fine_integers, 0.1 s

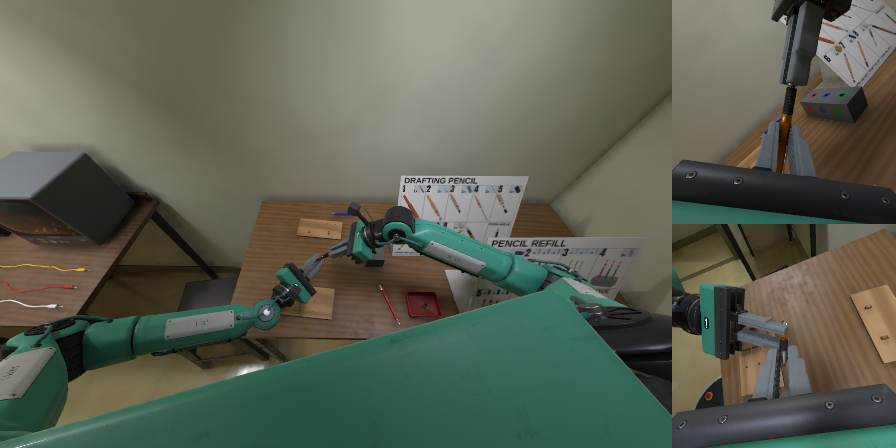R 460 -97 186, 24 69 -68, 91 -40 -9, 10. L 469 -46 142, 64 -76 -9, -62 -44 -65, 12. Camera 128 -19 745, 60 -15 -78, -24 -97 0
45963,-9693,18615,-21210,-13221,-8415,1022,46875,-4598,14237,15769,-15895,20400,1186

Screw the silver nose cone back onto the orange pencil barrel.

46215,-9581,18721,-22018,-10995,-7721,47,46812,-4607,14205,15704,-15908,20393,0
